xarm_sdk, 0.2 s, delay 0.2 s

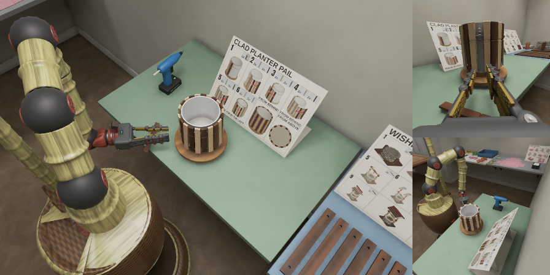R 369 85 73, 77 -64 -4, -64 -77 -1, 28. Base. Camera 23 -472 1001, 40 38 -83, 69 -72 0
arm.set_servo_cartesian([368.7, 85.0, 72.7, -170.4, -87.9, -49.2])
arm.set_gripper_position(177)
base.move(0.0, 0.0, 0.0)

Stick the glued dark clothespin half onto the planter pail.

arm.set_servo_cartesian([366.9, 86.6, 72.3, -171.9, -87.8, -47.9])
